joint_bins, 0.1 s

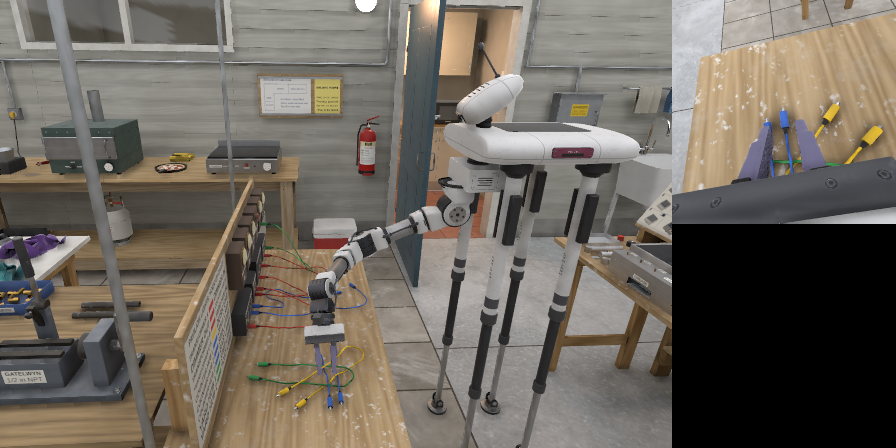R joints 4 68 -79 74 -94 57 -30, 740 478 86, -3 66 -75, 100 3 -2, 28. Torso joints 675. Base. Camera 806 1383 889, -9 -92 -37, -100 9 1

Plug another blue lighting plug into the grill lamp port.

123 125 126 121 125 122 128 66 128 128 128 128
